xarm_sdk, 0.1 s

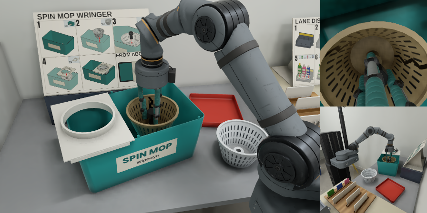R 488 370 145, 0 -1 -100, -71 71 -1, 38. Camera -190 466 691, 79 -14 -59, -16 -99 2
arm.set_servo_cartesian([488.4, 369.7, 145.0, -179.7, -0.5, -135.1])
arm.set_gripper_position(252)

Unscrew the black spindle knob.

arm.set_servo_cartesian([488.3, 369.8, 145.0, -180.2, -0.3, -106.8])
arm.set_gripper_position(197)
